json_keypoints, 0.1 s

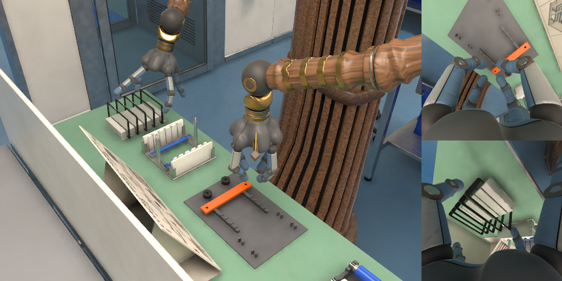R 485 -268 84, 39 6 -92, -17 98 0, 160, tips 0 -89 179, 145 0 159, 0 90 179, -146 0 157. L 428 296 149, 0 0 -100, 98 18 0, 37, tips 0 28 179, 28 0 179, 0 -28 178, -28 0 179. Base. Camera 945 1001 928, -38 -69 -62, -87 49 0
{"right": {"points": [438.6, -275.7, 194.4, 500.5, -356.4, 84.3, 469.3, -179.5, 83.7], "thumb": [0.0, -89.3, 179.0], "index": [144.6, -0.1, 158.9], "middle": [-0.1, 89.9, 178.8], "ring": [-146.4, 0.0, 157.2]}, "left": {"points": [428.5, 296.3, 268.8, 456.1, 301.1, 148.6, 399.9, 290.8, 148.9], "thumb": [0.0, 28.4, 178.8], "index": [28.3, -0.2, 178.7], "middle": [0.1, -28.3, 178.3], "ring": [-28.4, 0.3, 178.6]}, "base": [0.0, 0.0, 0.000]}

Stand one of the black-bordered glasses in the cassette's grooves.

{"right": {"points": [438.6, -275.4, 192.9, 498.9, -346.6, 82.7, 471.1, -188.6, 82.2], "thumb": [0.0, -80.3, 179.0], "index": [146.0, -0.8, 157.7], "middle": [-0.1, 78.9, 178.8], "ring": [-146.5, 0.0, 157.6]}, "left": {"points": [428.0, 296.6, 268.9, 455.8, 301.4, 148.7, 399.3, 291.1, 149.0], "thumb": [0.0, 28.2, 178.8], "index": [27.5, -0.3, 178.4], "middle": [0.4, -28.1, 178.2], "ring": [-28.6, 0.4, 178.6]}, "base": [-0.1, 0.0, 0.000]}
